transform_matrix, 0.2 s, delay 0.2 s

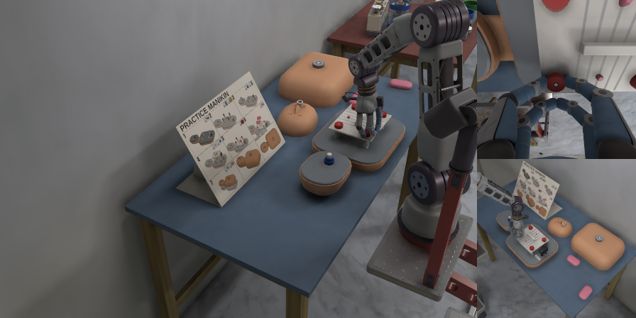R 595 -238 118, -19 -1 -98, 1 -100 1, 22, tips 19 -20 147, 18 19 147, -18 5 142, -18 -5 142. Base. Camera 129 1196 1108, 47 -65 -60, -83 -55 -5
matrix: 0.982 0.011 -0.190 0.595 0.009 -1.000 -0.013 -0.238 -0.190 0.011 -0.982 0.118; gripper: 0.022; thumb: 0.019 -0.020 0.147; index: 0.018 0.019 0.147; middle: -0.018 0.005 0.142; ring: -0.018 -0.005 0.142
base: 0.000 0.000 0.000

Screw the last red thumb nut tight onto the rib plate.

matrix: 0.575 -0.810 -0.114 0.598 -0.796 -0.586 0.151 -0.225 -0.189 0.004 -0.982 0.119; gripper: 0.008; thumb: 0.018 0.003 0.137; index: 0.018 -0.014 0.130; middle: -0.018 -0.012 0.133; ring: -0.018 0.011 0.133
